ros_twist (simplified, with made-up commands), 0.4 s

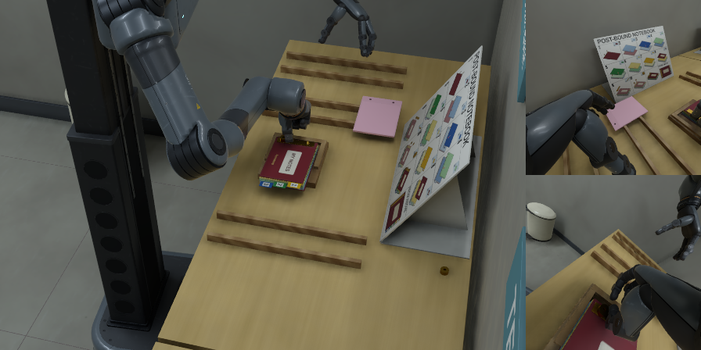R 337 53 48, 2 -1 -100, 7 100 -1, 0, tips 17 35 107, 25 58 109, 6 44 75, -13 40 66. L 436 298 158, -17 -45 -88, -96 27 5, 96, tips 17 12 122, 29 -105 124, 6 -107 125, -18 -107 121. Base. Camera 552 -1443 1288, -14 73 -67, 98 17 -2

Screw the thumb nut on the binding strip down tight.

right_twist: {linear: {x: 0.002, y: -0.001, z: 0.012}, angular: {x: 0.00, y: 0.00, z: 0.00}}
right_gripper: {position: 0.004}
right_thumb: {thumb_x: -0.001, thumb_y: -0.011, thumb_z: 0.002}
right_index: {index_x: -0.001, index_y: 0.010, index_z: 0.002}
right_middle: {middle_x: 0.000, middle_y: 0.000, middle_z: 0.000}
right_ring: {ring_x: 0.000, ring_y: 0.000, ring_z: 0.000}
left_twist: {linear: {x: 0.000, y: 0.000, z: 0.000}, angular: {x: 0.00, y: 0.00, z: 0.00}}
left_gripper: {position: 0.096}
left_thumb: {thumb_x: 0.000, thumb_y: 0.000, thumb_z: 0.000}
left_index: {index_x: 0.000, index_y: 0.000, index_z: 0.000}
left_middle: {middle_x: 0.000, middle_y: 0.000, middle_z: 0.000}
left_ring: {ring_x: 0.000, ring_y: 0.000, ring_z: 0.000}
cmd_vel: {linear: {x: 0.000, y: 0.000}, angular: {z: 0.000}}
